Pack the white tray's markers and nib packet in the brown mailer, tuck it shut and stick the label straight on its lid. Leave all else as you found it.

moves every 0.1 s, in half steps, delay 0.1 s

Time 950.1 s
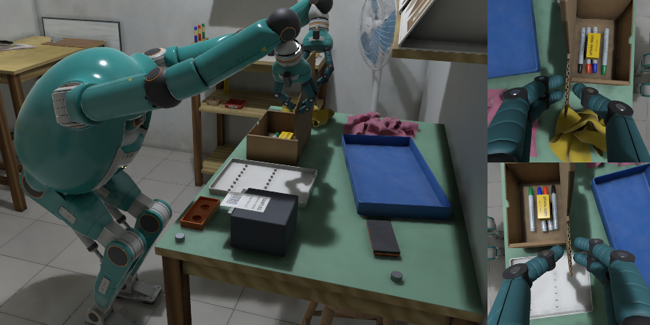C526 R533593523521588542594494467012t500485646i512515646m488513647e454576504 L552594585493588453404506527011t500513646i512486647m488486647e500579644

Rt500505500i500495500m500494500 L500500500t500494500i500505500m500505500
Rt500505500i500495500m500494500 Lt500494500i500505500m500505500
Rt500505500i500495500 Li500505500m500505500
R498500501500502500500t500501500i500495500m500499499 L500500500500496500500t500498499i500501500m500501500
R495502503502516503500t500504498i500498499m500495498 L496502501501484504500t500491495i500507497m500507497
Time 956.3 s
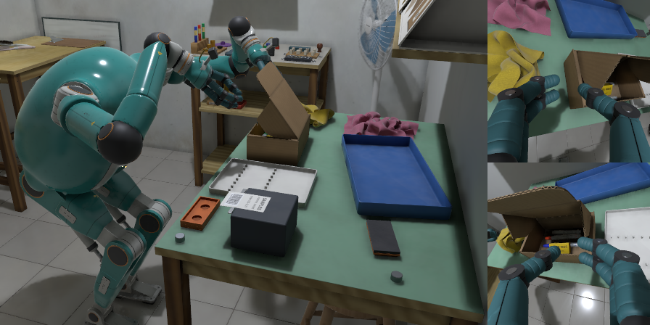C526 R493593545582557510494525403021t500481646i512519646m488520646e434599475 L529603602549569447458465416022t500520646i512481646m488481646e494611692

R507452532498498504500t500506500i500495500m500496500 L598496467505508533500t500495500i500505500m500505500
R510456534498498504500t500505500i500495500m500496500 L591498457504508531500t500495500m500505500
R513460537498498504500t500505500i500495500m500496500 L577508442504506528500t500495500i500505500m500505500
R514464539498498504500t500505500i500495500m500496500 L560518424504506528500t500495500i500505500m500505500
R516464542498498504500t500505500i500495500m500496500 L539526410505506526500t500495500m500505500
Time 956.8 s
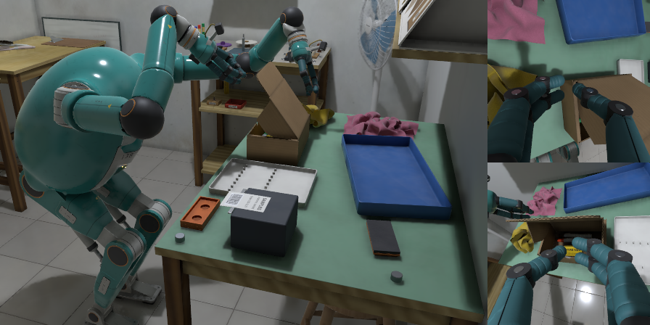C526 R496581554579561510495523403008t500489646i512512646m488515646e444588486 L552603590521582446463455418008t500513646i512487646m488488647e502604669

R519462543498496504500t500505500i500495500m500496500e525462541 L519532401504504521500t500495500i500505500m500505500
R518466541i500495500m500496500 L507536402504504517500t500495500i500505500m500505500
R519472540498498501500i500495500m500495500 L502538405503504515500t500496500i500505500m500505500
R527486533m500495500 L495540420502502511500t500498499i500501499m500501499
R530498523498500501500i500498500m500495500 L487544437502500506500t500491496i500506497m500507497
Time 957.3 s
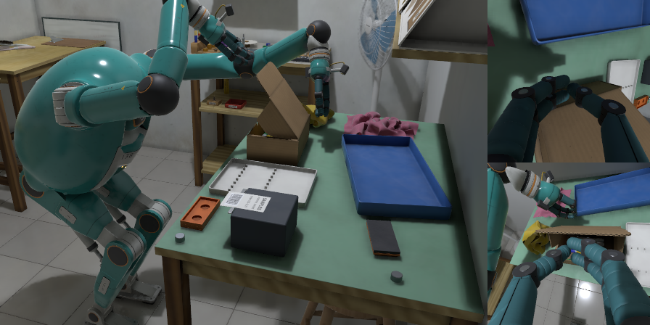C526 R502572566576564511496521402000t500494646i512505647m488508647e453578500 L555614563500585448469451419000t500506646i512494646m488494647e502595635

R530508516t500502499m500499500 L482546452t500483491i500513494m500513494
R529512515t500509496i500493497m500495498 L479546464t500477486i500518491m500518491
R521512510t500515492i500488494m500491495 L485532477t500485491i500512494m500512494
Rt500520488i500483491m500486492 L493512490t500492496i500506498m500507497
Rt500513493i500489495m500491496 Lt500499500i500500501m500501500
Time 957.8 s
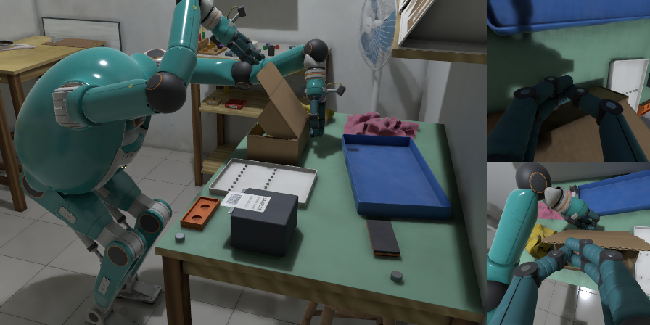C526 R508574569576564511496521402000t500498644i512503646m488504645e455579503 L551623554500586448469451419000t500502643i512497645m488497645e501602631

Rt500508496i500492497m500495498 Lt500502501i500498501m500499501
Rt500501499i500498499m500501500 Lt500501500
R506504498t500499500i500499500m500502501 L497498502
R514508496501500502500t500499500i500499500 L492496503
R517512493i500499499 L489496502
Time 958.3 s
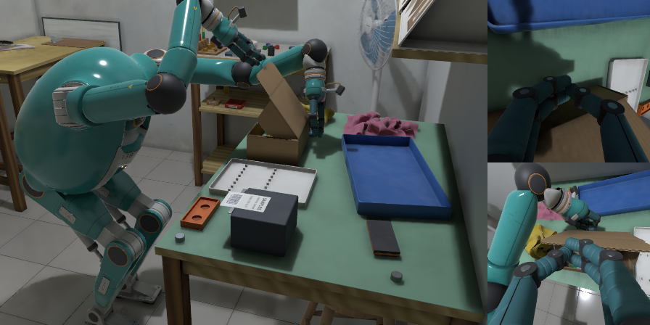C526 R509575569576564511496521402000t500497644i512504647m488506646e455580503 L551623555500586448469451419000t500504644i512495646m488496646e501602632

R516514495i500499499 L491496501i500501500
R502516499 L494496502
R486520504499500498500
R477524505498500494500m500499500 L498500501499500496500
R477526505497500488500 L500500500496502491500e505510518
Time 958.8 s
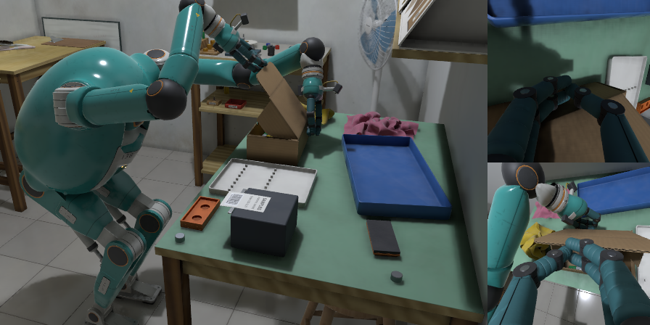C526 R509580569577563511497521402000t500496644i512504646m488506646e455584501 L549622555501585448469451419000t500504644i512495646m488496646e502604634

R478528507496500486500 L500500500497500488500t500499499m500501499
R480528506497500488500t500507497i500494498m500495498 L498500501497500488500
R483530504497500492500t500516491i500487494m500488494e495510489 L500500500497500492500
R486532504498500497500t500523485i500481489m500483490 L500500500
R489534502499500498500i500482490m500484491e504528499
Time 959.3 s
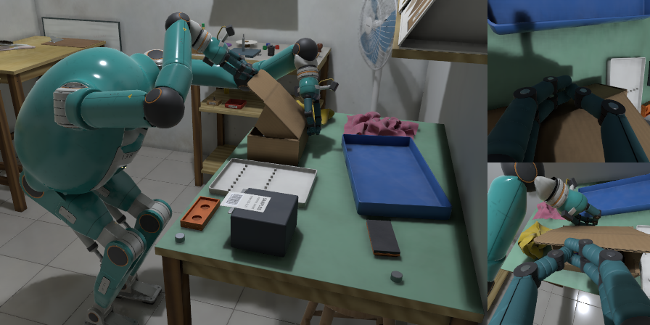C526 R503586570583555509499518402000t500498644i512502646m488504645e454587498 L549621555508584446464452420000t500504644i512496646m488496646e502606638

R492538503499500498500t500521487i500482490e509540503 L500500500500500500500
R497540502498500497500e510544508 L499502498m500501500
R500542500t500518489e509548506 Lt500498500
R504544499499502498500e505542504 Li500501500
R509546499499502498500e502540499
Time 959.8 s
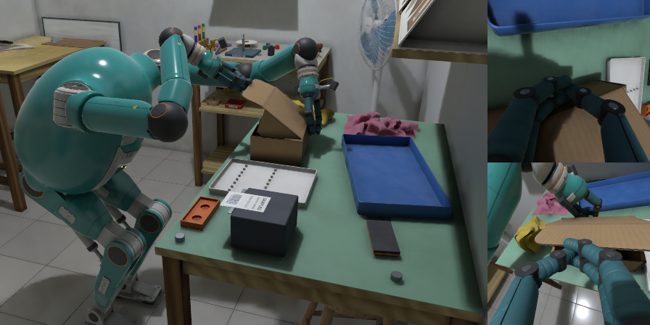C526 R500594571585552509500517401000t500501642i512501645m488503644e456596499 L549621555508584446464452420000t500504644i512496646m488495646e502606638

R513544498499502498500e500536500
R513542498499500498500e498536497
R510528501
Ri500484491
R504504499
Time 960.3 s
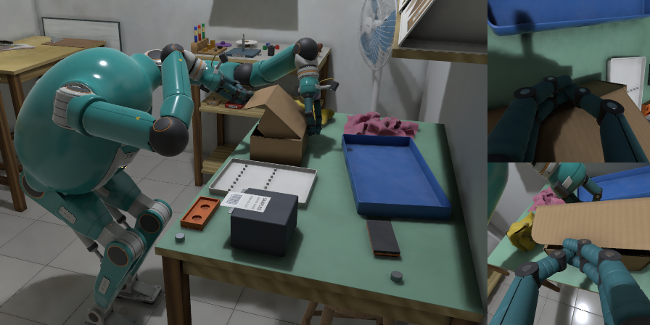C526 R501603571586550508500517401000t500501642i512501645m488503644e456604498 L549621555508584446464452420000t500504645i512495646m488495646e503606638

hold
hold
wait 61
L499500498499498498500
R509504499498498501500 L496492498497496488500
R512510497498496501500 L494482499494494480500
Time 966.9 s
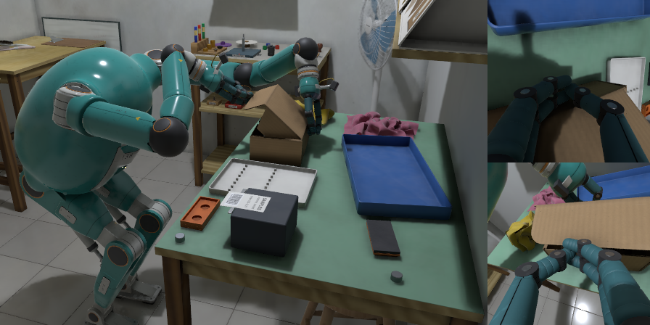C526 R501603571586550509500516401000t500501642i512500645m488503644e456605498 L549621555510584446463452420000t500504645i512495646m488495646e503607639

R512514497501496502500 L489478502493494478500
R512514497 L489476505494496480500
R512514497500498500500 L487478506496498483500
R511516498 L484478508497498488500
R511518498 L482480509
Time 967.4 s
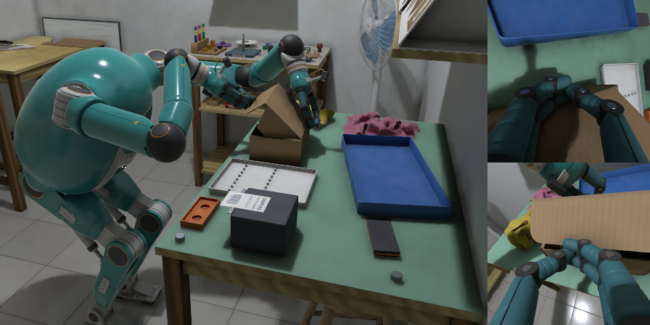C526 R503606570586550511503517401000t500501642i512500644m488503644e454608496 L548616556525578443458456421000t500504645i512495646m488495646e503609645

R512518497 L485484510499500498500e501492516
R514516496 L484484508501500502500
R515516497 L482484509501500504500
R515516497 L481484508501500509500
R515514497e499522503 L484484508502500511500
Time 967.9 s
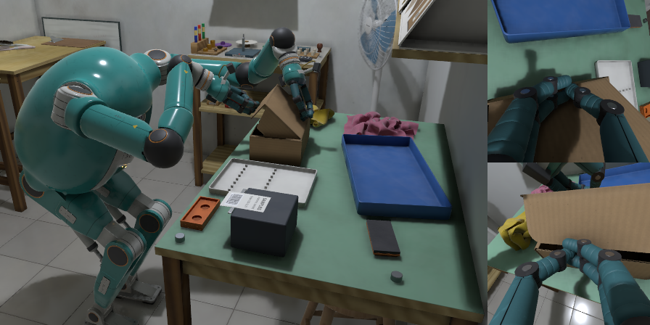C526 R507611570586550511503516401000t500501642i512500644m488503644e453611495 L542610559526577442458455421000t500504645i512495646m488495646e504607649

R517512496e499528506 L483482507502500511500
R517512496e499526506 L484484508504500509500
R511508498e499514503 L491490504502500506500
Re501506504
hold
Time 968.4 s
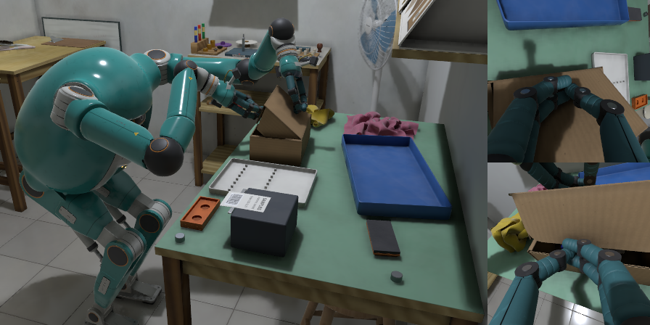C526 R510613569586550511503517401000t500501642i512500644m488503644e453616496 L539607560520580444461454420000t500504645i512495646m488496646e504605648

L500500500
Rt500514492i500489494m500490495
Rt500507496i500494498m500495498
Rt500501499i500499500m500501500
Rt500497501i500503502m500504502
Rt500497500i500503501
Rt500498500m500503501
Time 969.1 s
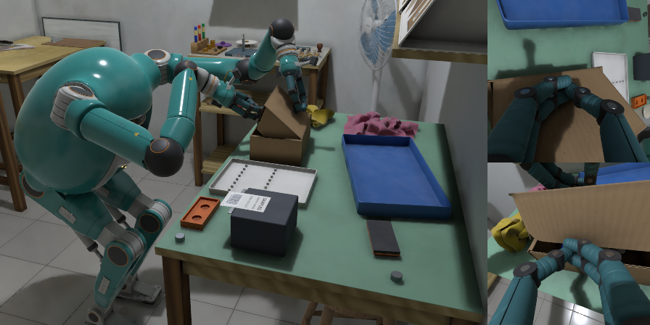C526 R510613569586550511504517401000t500497643i512501645m488506646e452617496 L539606560520580444461454420000t500504645i512495646m488496646e504604648

Rt500498500i500503501
Rm500501500
hold
R502500499i500504502
Rt500498500m500499499
hold
Rm500499500
Ri500505501
hold
Rt500498501i500505502
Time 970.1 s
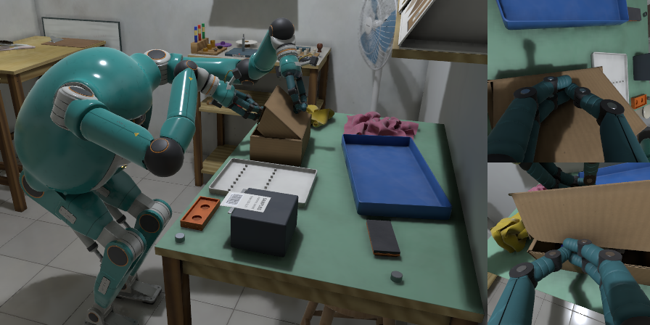C526 R510613569586550511503517401000t500495642i512501644m488506646e453617496 L539606560520580444461454420000t500504645i512495646m488496646e504604648

hold
hold
Ri500505502
Rt500498500
Ri500506502
Rt500497500
Rm500499500
hold
Rt500498501
hold
hold
hold
hold
hold
hold
hold
hold
Rt500500501
hold
Ri500505502
hold
Ri500504502
hold
Rt500501500
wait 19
Lt500499499
hold
Ri500503502
Li500501499
R503500498502500506500 L500502500503500501500t500498499m500502499
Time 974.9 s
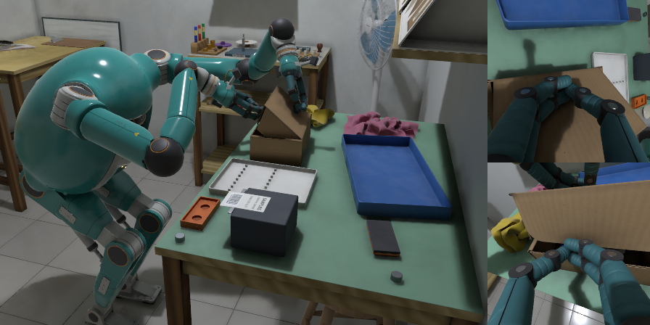C526 R510613569586550511503517401000t500494643i512502645m488505646e453617496 L539606560520580444461454420000t500504644i512496646m488496646e504604648

R506496498504502517500 L499504498508498497500
R508494497507502524500 L497508499509498496500t500498500
R506494498506502527500 L496510501506498494500m500501500
R503496501507502529500 L491512501503500493500
R499496503507500529500 L489516502502500492500t500498499
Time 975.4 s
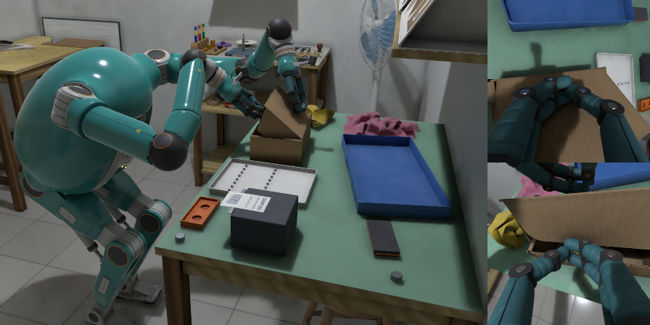C526 R511613569575565513499521402000t500494643i512503645m488505646e455614498 L538607560524582448461459418000t500504645i512496646m488497645e504603647

R498496501507500524500e508482509 L489518502499500488500t500499499i500501500m500499500
R498498501507500522500 L488520503497500488500
R496500501505500516500t500501500 L487522502497500488500
R491500504503500508500 L487526502498500487500
R491500504i500501501 L488524501499500488500
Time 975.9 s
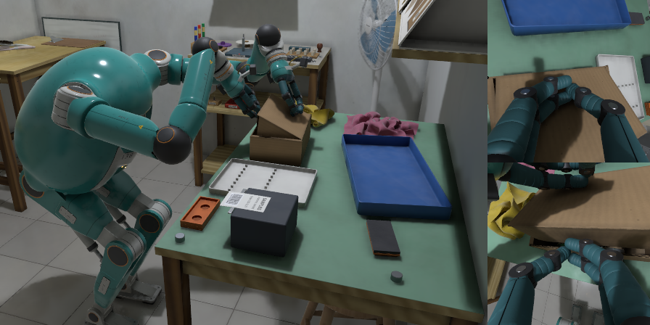C526 R508613569561578517494525404000t500494643i512503646m488506646e457611501 L536610561536576446456462419000t500505645i512496646m488498645e504609652

hold
R502498499500500500500t500501500 L496514501
Lm500498501
Lt500499499
R497498499t500499500i500503501m500501500 L496516501501502502500
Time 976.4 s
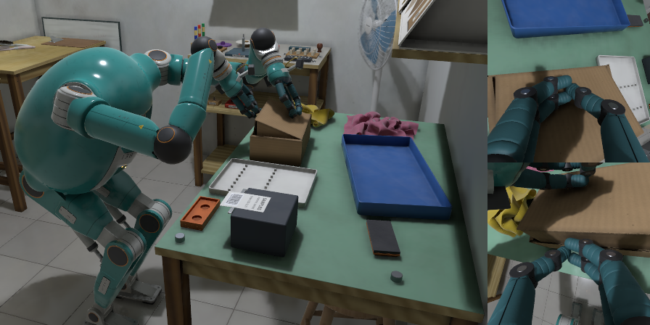C526 R508613569560578516494525403000t500494644i512503646m488506646e457611501 L536610561538575445455463419000t500505645i512496646m488498645e504609653

R487496499499500496500t500491501i500511501m500508500 L493522500500500500500
R478494500498498494500t500481502i500520502m500516501 L494522502
R474494500498498494500t500479501i500522501m500519501 L496520501m500498501
R475484488493496493500i500516500 L497520499
R481466457481490496500m500508500e480454463 L498522501
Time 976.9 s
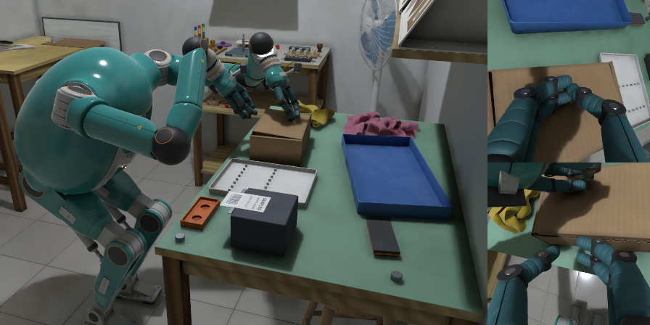C526 R503612569564575516496524403027t500477645i512522648m488520647e456611500 L534613561538574445455463419000t500505644i512496646m488497645e503612654

R486460428472484497500t500498500i500503499e457422435 L500518500
R486478413469482497500e437434419 L500514500
R484498410467482498500e435468428 L500504500t500499499
R485504409467482498500t500501501i500499500e438490438 L500484500
R485504409467482498500e433494442 L505466504501500509500m500497501e503470493
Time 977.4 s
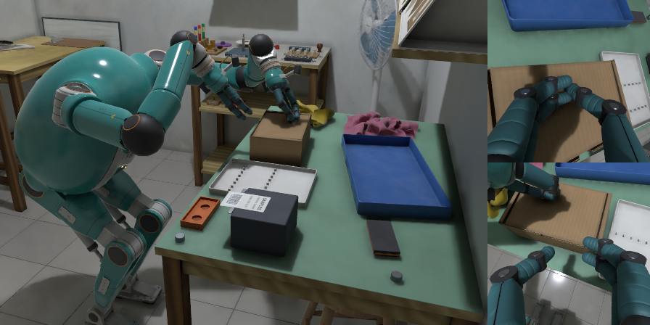C526 R498606548565576505511496401037t500473645i512527647m488526647e444598484 L534614561538575445455463419000t500505644i512496646m488497645e503612655

R483502408467482498500 L511460509499502517500
R480502408466482496500 L513468516498502523500
R479504406466482496500 L513482516498502526500
R478504405467482498500 L514486514499502524500
R475504404467482498500 L514488514499502524500t500499500
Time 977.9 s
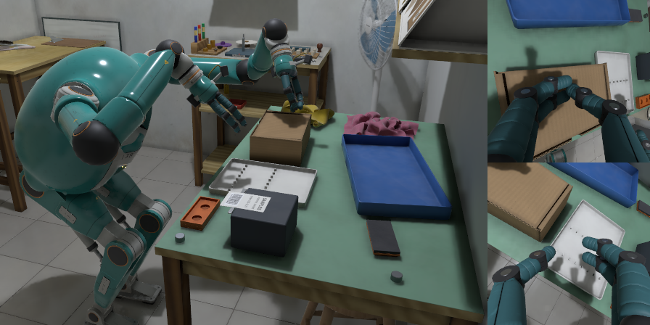C526 R493607522568573493527465410035t500473646i512526647m488526647e423596469 L537607565523580444461455420000t500505644i512496646m488495645e504606653

R474506402466482496500 L514488514499502524500m500501500
R474506402468484495500 L513490513499502524500
R471506402469484497500 L513490513499502524500
R470504407469482497500 L512490514498502523500
R471502409469482497500e364388549 L513490516497502521500
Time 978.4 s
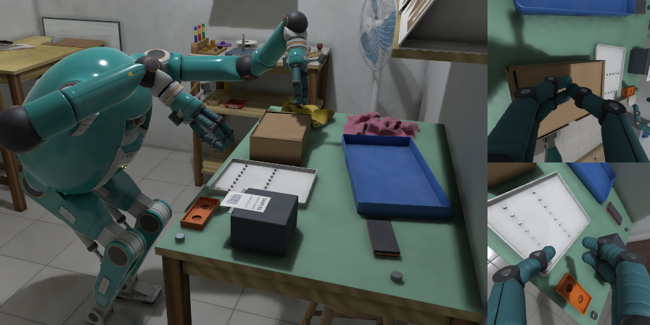C526 R486609496572567483540440431035t500473646i512526647m488526647e388586463 L540604568502582443471446421000t500505644i512496646m488496646e504602649

R469502406468484495500e393410559 L514490514500502522500
R467504399468484495500e411438554 L512492511502502521500
R465508396466482496500e430460546 L506494506501502512500m500501500
R471510402466482496500e453478534 L504498502499500503500t500498500
R488518417467484498500
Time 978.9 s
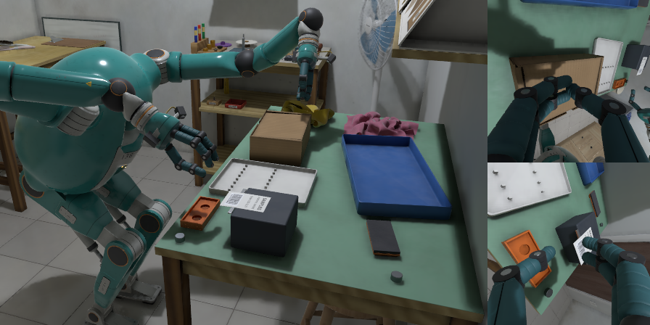C526 R477610469578558476546421460035t500473646i512526647m488526647e359564476 L543601571488581442479441422000t500505644i512496646m488496646e503596645

R509530434470484498500 L500502500
R528538460474486498500
R534536480482492498500
R523520495492496498500
hold
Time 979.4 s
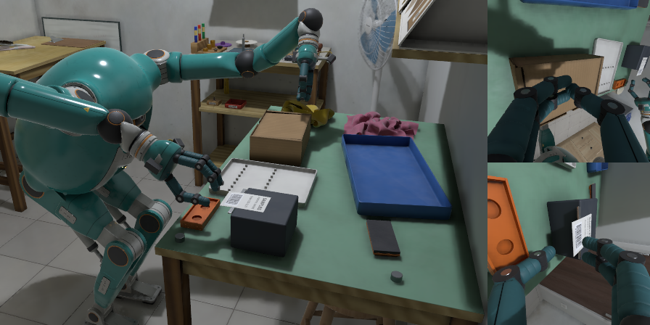C526 R482618456583550474548414485035t500473646i512526647m488526647e362568473 L543602571489581442479441422000t500504645i512496646m488496646e504597645

hold
Lm500502499
R504500499t500506500i500495500m500494500
R518502495
R532504493t500506500i500495500
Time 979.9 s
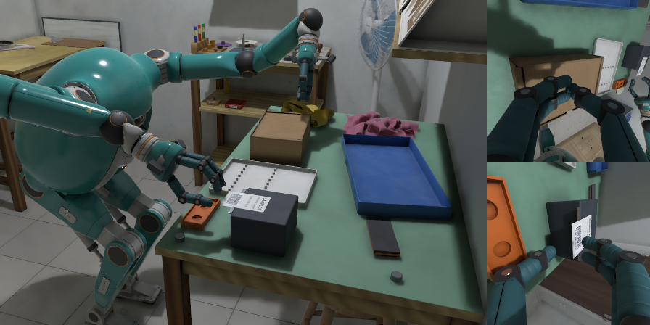C526 R483618456583550474548413485031t500476646i512524647m488524647e362568473 L543601571489581442479441422000t500504645i512496646m488496646e504597645

R537504495t500506500i500495500m500494500
R533504495t500506500i500495500m500494500
R518502498t500506500i500495500m500494500
R504500499t500506500i500495500m500494500
Rt500506500i500495500m500494500
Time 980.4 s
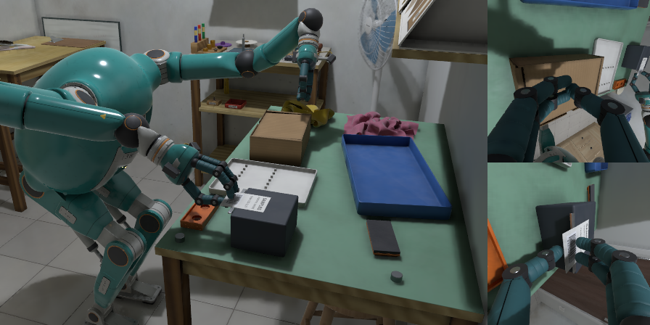C526 R490619455583550474548414485013t500485646i512516647m488514647e369573469 L543601571489581442479441422000t500504645i512496646m488496646e504597645

Rt500506500i500495500m500494500
Rt500506500i500495500m500494500
Rt500506500i500495500m500494500
Ri500495500m500494500
Ri500495500m500499499 Lt500498499
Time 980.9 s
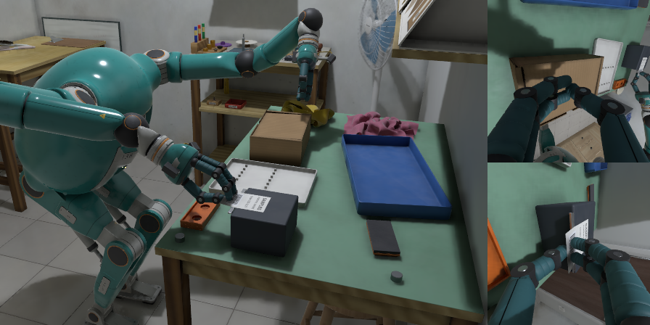C526 R490619455583550474548413485000t500492646i512510647m488509648e369573469 L543601571489581442479441422000t500504645i512496646m488496646e504597645

Rt500503499i500499500m500496499
R502496499t500506497i500497498m500494497
R503482498t500509495i500495497m500491496
R503468498t500511495i500493497m500490496 Lm500502500
R502454499
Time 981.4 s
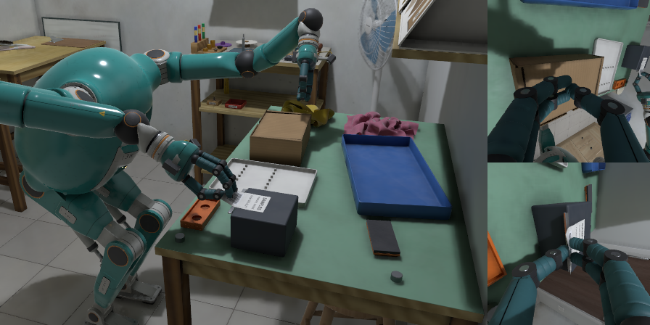C526 R491616455583550474548413485000t500494646i512508646m488508647e369573469 L543602571489581442479441422000t500504645i512496646m488496646e504597645

R501442502t500508497i500495498m500492497
R504434509t500505498i500495498m500495498
R508442523
R516466557
R524486587500498500500
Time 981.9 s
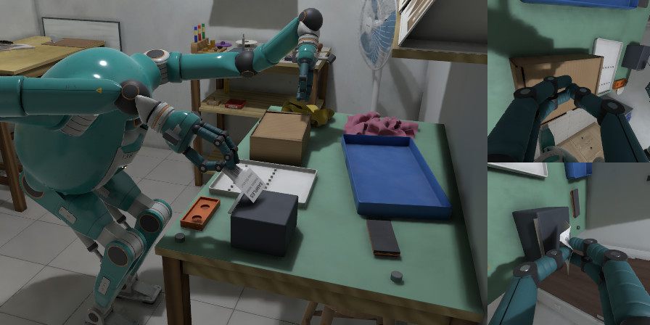C526 R492601459582550474548413485000t500495645i512508647m488506647e369572469 L543601571489581442479441422000t500504645i512496646m488496646e503597645

R527496599
R527500602500498500500
R527502602e583554476
R526502600500498500500e598554485
R525500603e609554495
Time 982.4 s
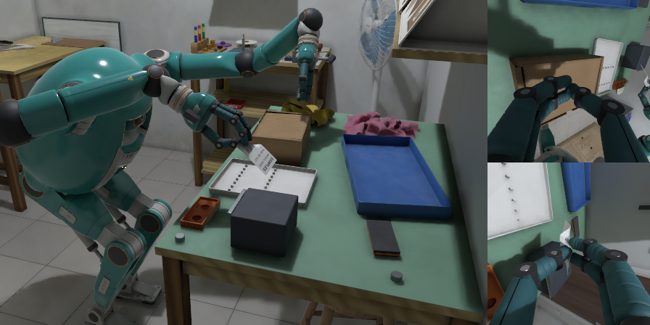C526 R499600486583550475548413486000t500495645i512508647m488506647e385583463 L543601571489581442479441422000t500504645i512496646m488496646e503597645

R525504603501498502500e617550507
R527502602500498500500e619538520
R526502600e617526533
R524502602500498500500
R524502602m500496499
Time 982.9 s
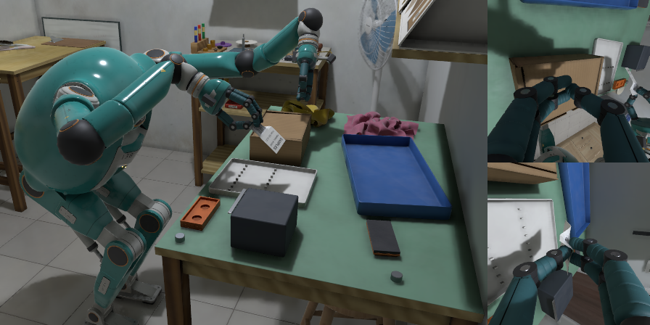C526 R506601514583550477548413486000t500495645i512508647m488506647e416595467 L543601571489581442479441422000t500504645i512496646m488496646e503597645

R526500600500498500500
R525502603
R524502602500498500500e586492575
R525502599e575488577
R523502597500498500500e566486578
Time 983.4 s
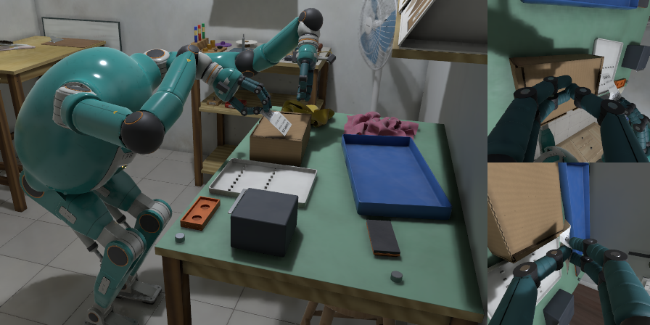C526 R513601542584550478548413487000t500495645i512508647m488506647e444596484 L543601571489581442479441422000t500504645i512496646m488496646e503597645

R522504591e551472570
R519504579499498498500e538472561
R514506561e526480547
R508504531i500494497e512486526
R503502508
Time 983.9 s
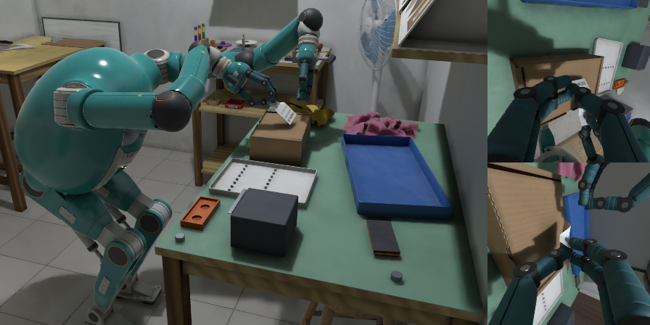C526 R518602563584550479548413488000t500495645i512508647m488506647e457590503 L543601571489581442479441422000t500504645i512496646m488496646e503597645

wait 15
Lt500497499
hold
hold
hold
Lt500498499m500501499
hold
hold
Lm500502499
hold
hold
hold
hold
hold
hold
hold
hold
hold
hold
hold
hold
hold
hold
Lt500497499
hold
hold
Lt500498500
hold
hold
Lt500499500m500502500
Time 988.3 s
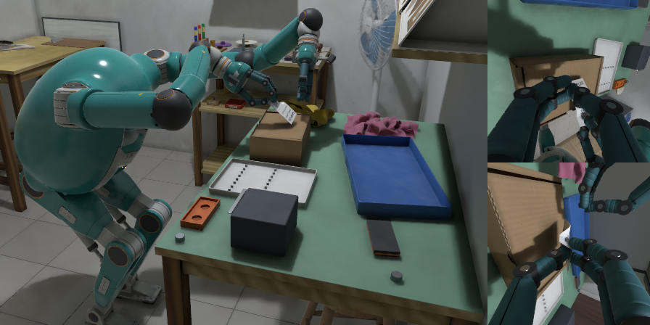C526 R518602563584550479548413488000t500495645i512508646m488506647e458590503 L543601571489581442479441422000t500504645i512495647m488496647e504597645

hold
Li500501500m500502500
Lt500499500
Lt500500499
Lt500500499m500501500
Lt500500499
Lt500499499m500501499
Lt500498500i500502500m500502499
Li500502499
hold
Lt500499500i500501500m500501500
hold
hold
Lt500500499i500500499m500501500
Lt500500499i500501499
hold
Lt500498500m500501499
Li500502500m500501499
hold
Lt500499500i500501500
Lt500500499m500501500
hold
hold
Lt500499500i500501499m500501499
Lt500498500m500501499
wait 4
Lt500499500
hold
Rt500504498m500495497
Li500501500m500501500
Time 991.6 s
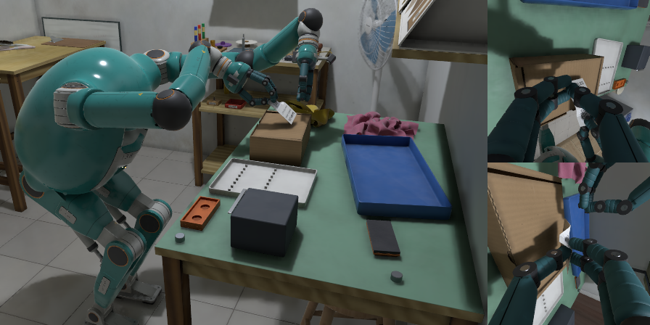C526 R518602563584550479548413488000t500495645i512508646m488506647e458590503 L543601571489581442479441422000t500504646i512495647m488495647e504597645

Lt500500499
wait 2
Lt500499499i500501499m500501499
Lt500498500i500501499m500501499
hold
Lt500498499i500502499m500502499
Lt500499500i500501500m500501500
hold
Lt500499500
hold
Lt500500499
Rt500505498m500496499
hold
Lt500498499
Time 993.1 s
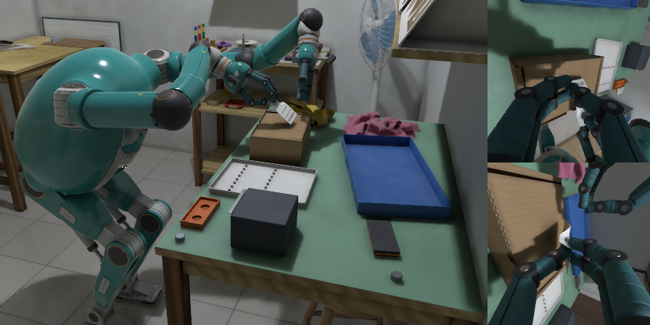C526 R518602563584550479548413488000t500495645i512508646m488506647e458590503 L543601571489581442479441422000t500505646i512495647m488495647e504597645

Li500502499m500502499
hold
Lt500498500
hold
hold
Lt500499500i500501500m500501500
hold
hold
Li500500499m500501500
hold
hold
Li500501500m500501499
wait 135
R509506496491494504500 L493508483
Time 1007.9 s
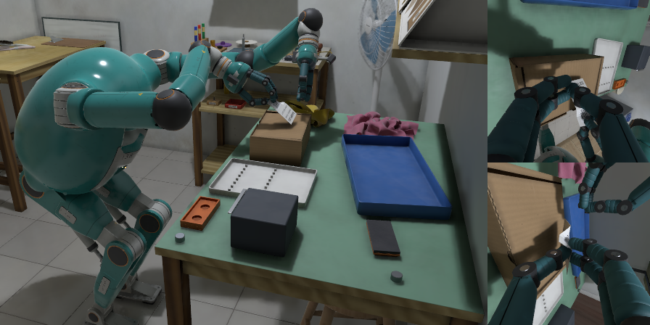C526 R518602563584550479548413488000t500494645i512508646m488506647e458590503 L543601571489581442479441422000t500505646i512495647m488495647e504597645

R519512492478490507500 L487518463
R522514490476488507500 L485522455
R521514491478486507500 L484522458
R509514496486490504500 L484524461
R498516501 L482528466500502500500
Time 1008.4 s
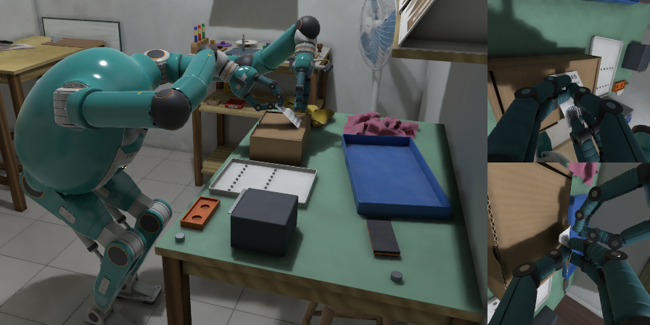C526 R523606561583551479553416508000t500494645i512508646m488506647e457589502 L539606561489581442479441422000t500505646i512495647m488495647e503600641

R492516503 L480532480
R489516502 L480534492
R491514504 L487528499
R492514503 L494520499
L498516501
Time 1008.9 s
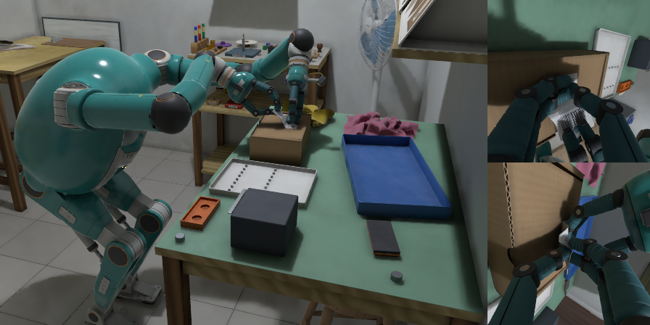C526 R520610562584551479553416509000t500494645i512508646m488506647e457591502 L535614558488581443478442422000t500505646i512495647m488495647e503607640

L498514501
L498512501
hold
hold
hold
